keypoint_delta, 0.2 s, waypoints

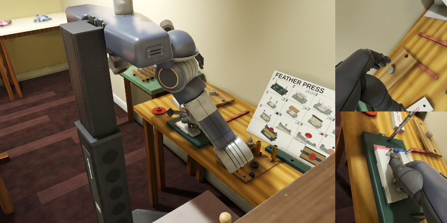R 84 776 1108, 0 100 2, 8 -2 100, 0, tips 54 100 77, 22 54 73, 5 54 70, -12 52 73, -29 48 69. L 98 569 1394, 0 100 0, -97 0 -26, 96, tips 15 12 123, 21 -106 124, 4 -106 125, -13 -107 122, -28 -104 102. Base. Camera 807, -2 51 86, 100 3 0

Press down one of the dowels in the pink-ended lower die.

R501515499500500495499501495t502500501i500500500m500501500r500500501l500500501 L500500498501501504501499503 B500500500
